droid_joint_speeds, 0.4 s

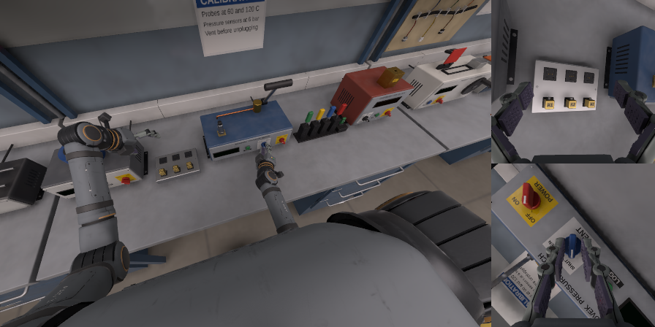R joints -14 -8 97 -62 -24 8, 548 -254 60, 87 -35 -35, -2 67 -74, 23. L joints 24 16 95 34 -87 -163, 624 228 186, 48 -31 -82, 10 -91 40, 106. Torso joints 878. Camera 120 -20 697, 50 -16 -85, -30 -95 0

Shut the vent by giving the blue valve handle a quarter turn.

[-0.12, -0.05, 0.15, 0.04, 0.01, -0.09, 0.57, 0.00, 0.00, 0.00, 0.00, 0.00, 0.00, 0.00, 0.000]
